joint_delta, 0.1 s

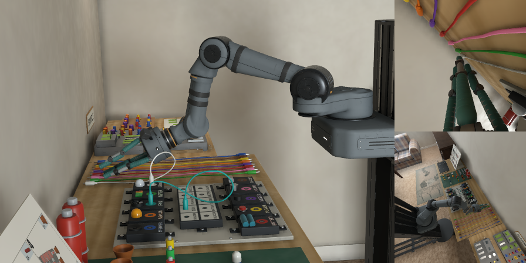R joints -33 58 64 104 129 65 -100, 784 -44 41, 91 7 -41, -41 -2 -91, 23. Torso joints 711. Camera 596 1640 515, -5 -98 -21, -100 6 -3

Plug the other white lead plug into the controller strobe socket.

R471500500504568498485500
